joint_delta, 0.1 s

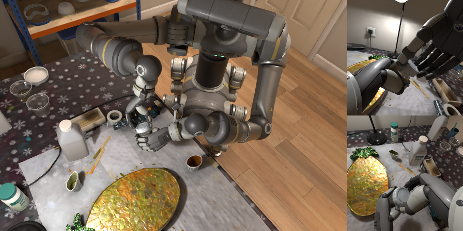R joints 148 61 -88 119 -95 99 -24, 680 -233 201, 34 46 -82, 2 -87 -49, 38, tips 13 15 104, 17 66 105, 3 64 104, -11 58 102, -23 60 92. L joints 96 2 -53 93 55 -52 57, 682 -246 145, -32 -76 -56, -89 45 -9, 0, tips 13 -37 100, 17 -47 102, 3 -42 102, -10 -46 102, -23 -47 92. Torso joints 72. Camera 1160 -111 911, -61 -4 -79, -15 99 7

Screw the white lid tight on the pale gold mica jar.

R496486507465548521557485t504532489i500478495m501487496r500500500l500500500 L500500499501499502499501t503480490i500511496m500502499r500500500l500500500
